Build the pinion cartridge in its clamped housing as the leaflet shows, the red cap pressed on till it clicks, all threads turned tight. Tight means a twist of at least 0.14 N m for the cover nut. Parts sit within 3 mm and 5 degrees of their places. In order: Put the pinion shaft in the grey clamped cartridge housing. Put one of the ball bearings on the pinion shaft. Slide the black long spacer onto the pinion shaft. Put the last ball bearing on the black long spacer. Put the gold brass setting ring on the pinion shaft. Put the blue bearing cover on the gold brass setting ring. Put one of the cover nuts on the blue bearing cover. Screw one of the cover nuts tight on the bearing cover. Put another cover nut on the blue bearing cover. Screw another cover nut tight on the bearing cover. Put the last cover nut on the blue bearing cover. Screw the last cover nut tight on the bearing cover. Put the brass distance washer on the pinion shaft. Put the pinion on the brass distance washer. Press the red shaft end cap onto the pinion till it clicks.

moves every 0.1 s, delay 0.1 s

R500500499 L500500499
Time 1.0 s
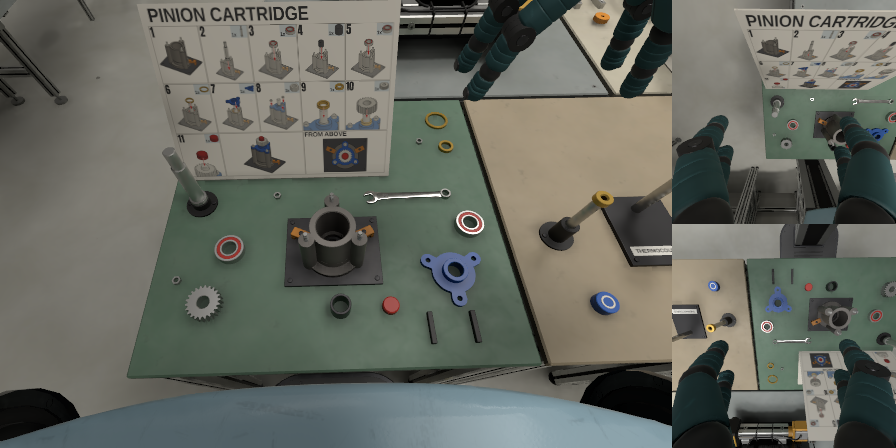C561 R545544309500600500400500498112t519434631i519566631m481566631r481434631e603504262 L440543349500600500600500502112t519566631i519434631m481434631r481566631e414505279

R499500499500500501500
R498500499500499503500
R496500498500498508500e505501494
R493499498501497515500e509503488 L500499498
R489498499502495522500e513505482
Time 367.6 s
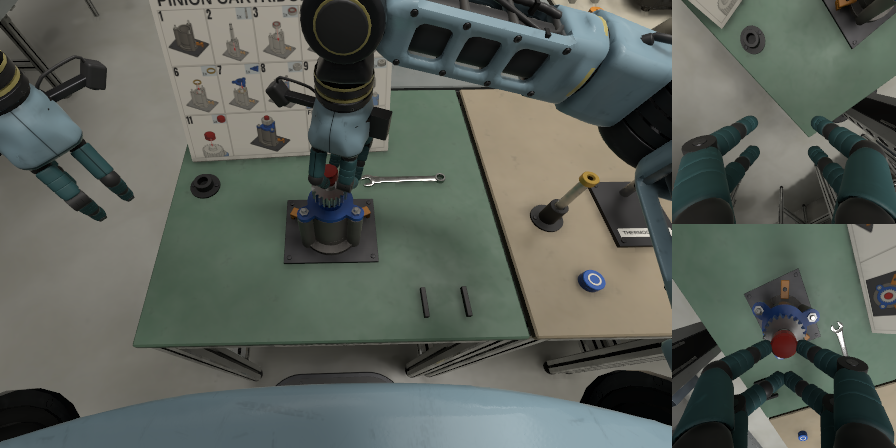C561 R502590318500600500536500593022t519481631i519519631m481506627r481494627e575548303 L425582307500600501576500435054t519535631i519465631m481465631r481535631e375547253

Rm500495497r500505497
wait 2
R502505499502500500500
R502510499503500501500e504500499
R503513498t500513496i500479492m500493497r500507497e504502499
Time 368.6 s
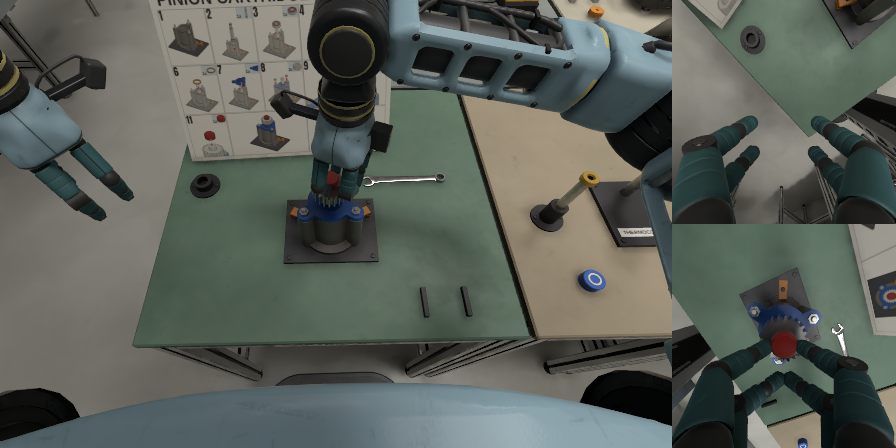C561 R502594318499600503536498593022t519481631i519519631m481506627r481494627e577549302 L425582307500600501576500435054t519535631i519465631m481465631r481535631e375547253

R501510499t500512496i500480492m500495497r500505497
hold
hold
Rt500512496i500478492m500493497r500507497
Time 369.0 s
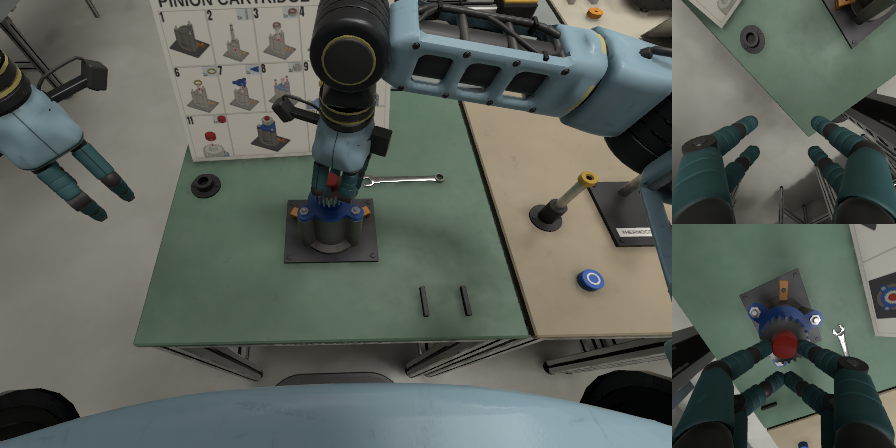C561 R502596319498600503536497593021t519482630i519520631m481506627r481494627e578550303 L425582308500600501576500435054t519535631i519465631m481465631r481535631e375547254

Rt500514495i500475490m500491495r500509495
Rt500515495i500474489m500489495r500511495
Rt500516494i500473488m500488494r500512494
R501507500i500472488
R501504500
R501500500
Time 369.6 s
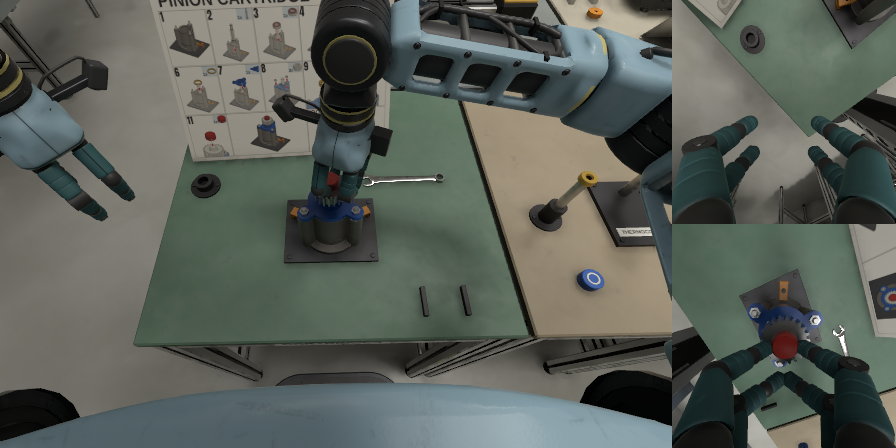C561 R502596319498600503536498593021t518482630i519520631m481506627r481494627e578550303 L425582308500600501576500435054t519535631i519465631m481465631r481535631e375547254

R501497500
R501496499
Ri500474488m500489494r500511494
hold
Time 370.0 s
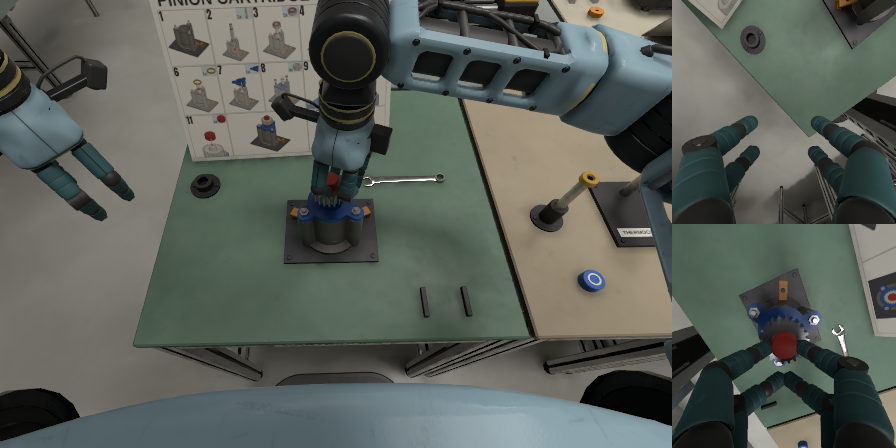C561 R502595318499600503536498593021t518482630i519519631m481506627r481494627e577550302 L425582308500600500576500435054t519535631i519465631m481465631r481535631e375547253

Rt500516494i500475489m500490495r500510495
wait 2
Rt500508498i500487496m500495498r500505498
Rt500500499i500499500m500500499r500500499
Rt500498500i500502500m500502500r500498500
Rt500496500i500504500m500504500r500496500
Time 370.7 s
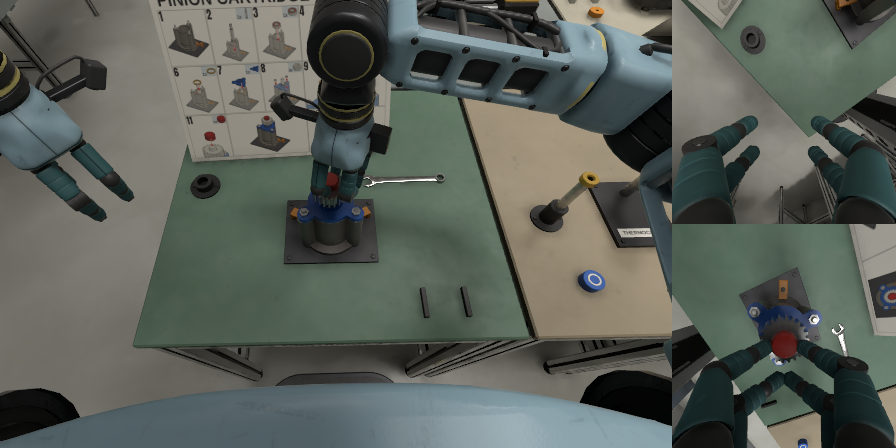C561 R502595318499600503536498593024t518480630i519520632m481507627r481493627e577549302 L425582307500600501576500435054t519535631i519465631m481465631r481535631e375547253

Rt500492500i500508499m500513502r500487502
Rt500491500m500515503r500485503
Rt500496500i500504499m500514503r500486503
Ri500501500m500510502r500490502
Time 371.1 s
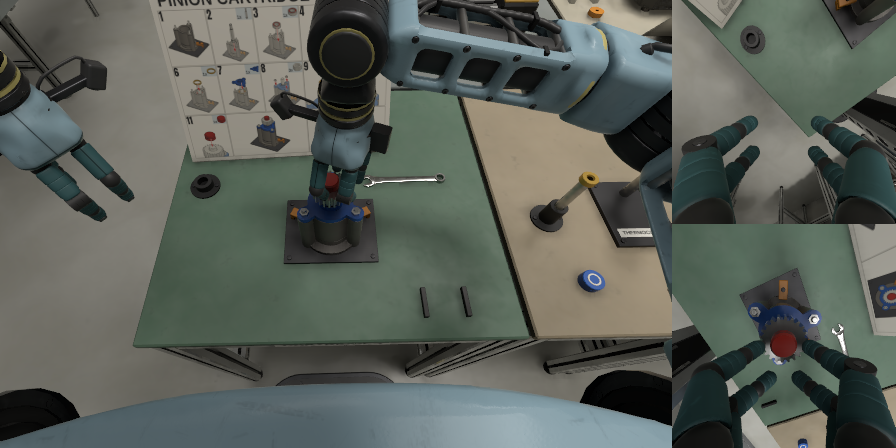C561 R502595318499600503536498593039t518472630i519527631m481518629r481482629e577549302 L425582307500600501576500435054t519535631i519465631m481465631r481535631e375547253

hold
Rt500501501m500504501r500496501
hold
hold
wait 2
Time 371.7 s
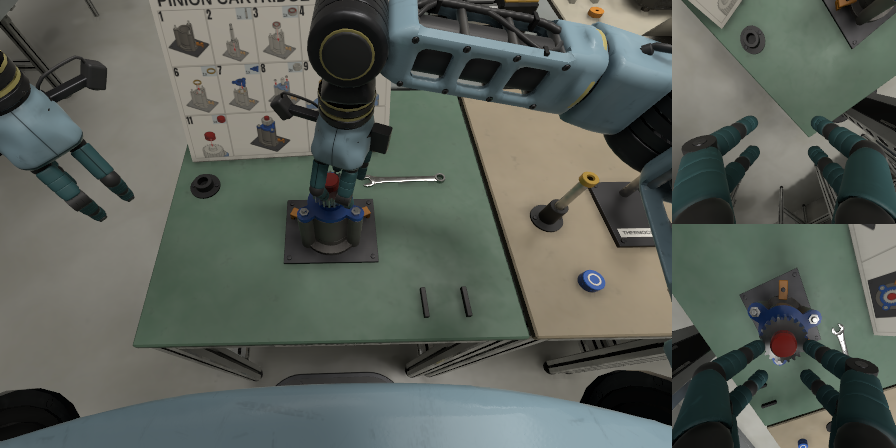C561 R502595318499600503536498593038t518473631i519528631m481526631r481474631e577549302 L425582307500600501576500435054t519535631i519465631m481465631r481535631e375547253

R503490499499500500500
R507481498498499499500
R520478497498496499500
R536481494498492499500
R554485491499488500500
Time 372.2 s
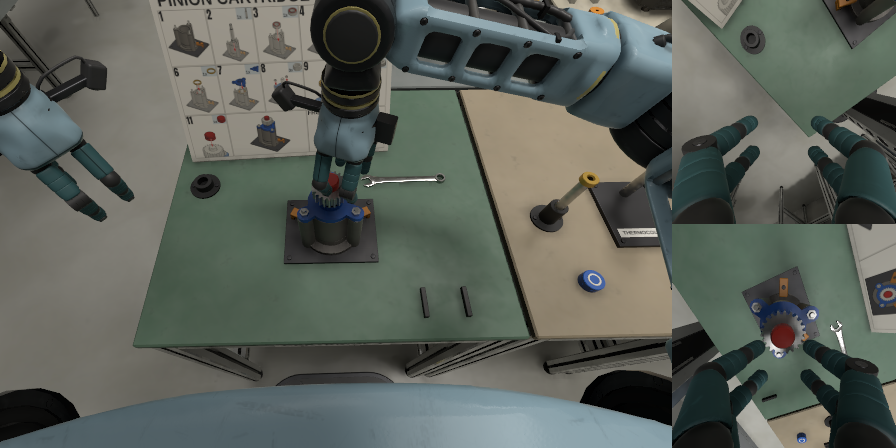C561 R504591318500600501535499594038t518473631i519528631m481526631r481473631e578548302 L425582307500600500576500435054t519535631i519465631m481465631r481535631e375547253

R568487489499485499500
R575488488499483499500
R577488488499483499500
R575489487499483499500
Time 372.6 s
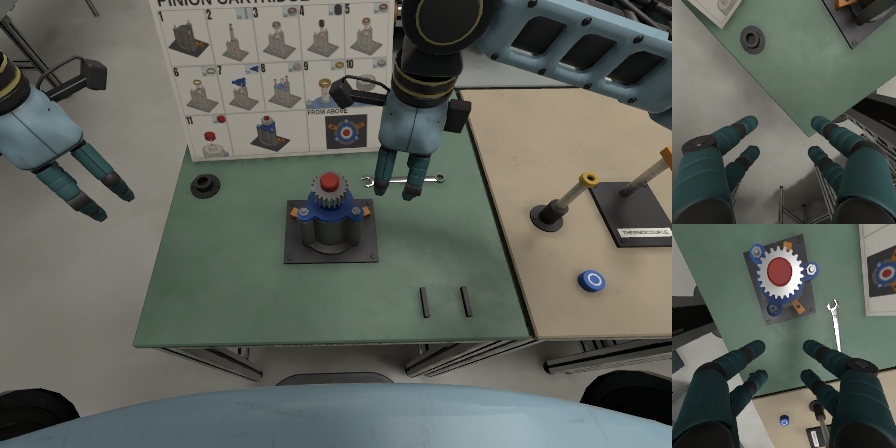C561 R523586315499600501520499598038t518473631i519528631m481526631r481473631e595548294 L425582307500600501576500435054t519535631i519465631m481465631r481535631e374547253

R571490488500484499500
R558492489500487499500
R543494492499490499500
R525496495
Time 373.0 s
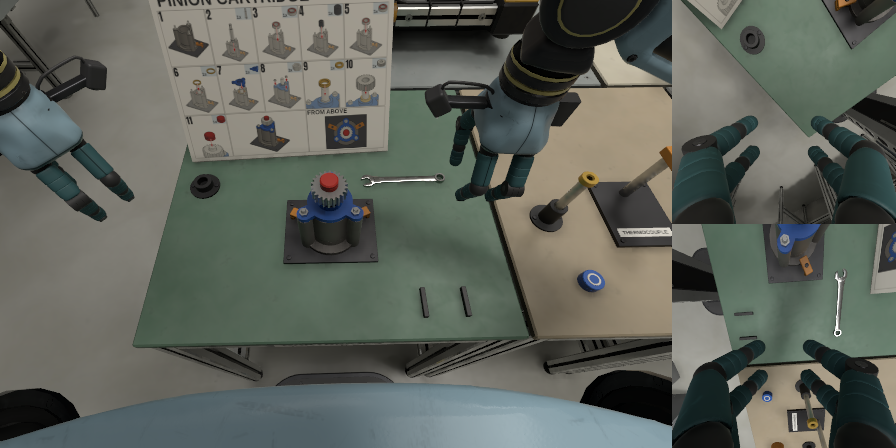C561 R546582312499600501502499600038t518473631i519528631m481526631r481473631e613548278 L424582308500600501576500435054t519535631i519465631m481465631r481535631e374547253

hold
hold
R501500499500500499500
hold
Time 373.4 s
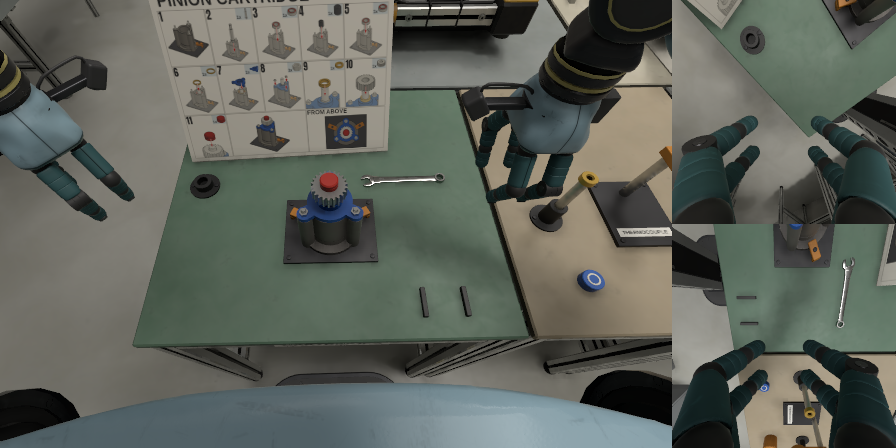C561 R552581311499600500497500600038t518473631i519528631m481526631r481473631e616548274 L425582308500600500576500435054t519535631i519465631m481465631r481535631e374547253

hold
hold
hold
hold
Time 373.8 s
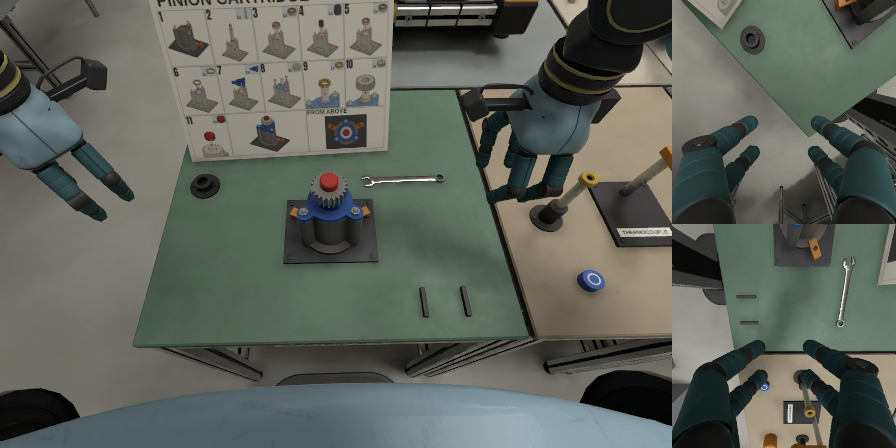C561 R552582311500600500497500600038t518473631i519528631m481526631r481473631e616548274 L425582308500600501576500435054t519535631i519465631m481465631r481535631e374547253

hold
hold
hold
hold
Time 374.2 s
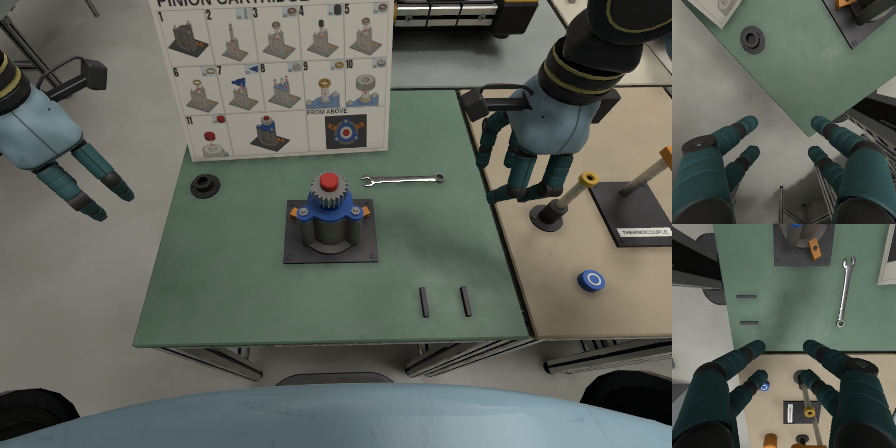C561 R552582311500600500497500600038t518473631i519528631m481526631r481473631e616548274 L425582308500600501576500435054t519535631i519465631m481465631r481535631e374547253

hold
hold
hold
hold
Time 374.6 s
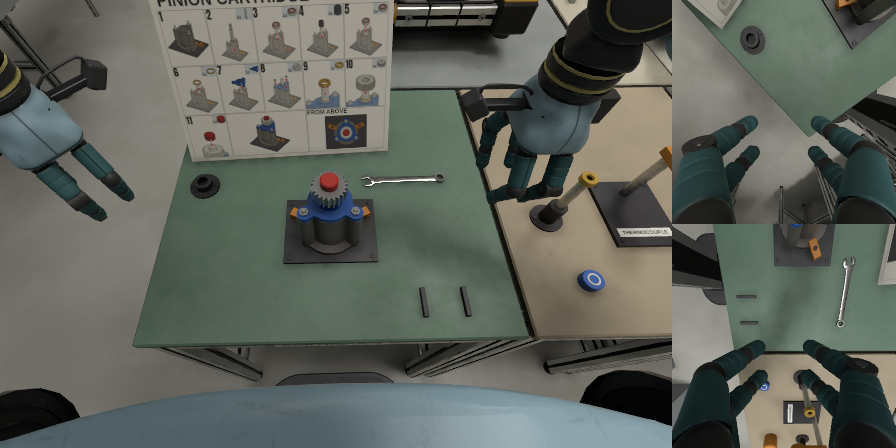C561 R552582311500600500497500600038t518473631i519528631m481526631r481473631e616548274 L425582308500600501576500435054t519535631i519465631m481465631r481535631e374547253

done
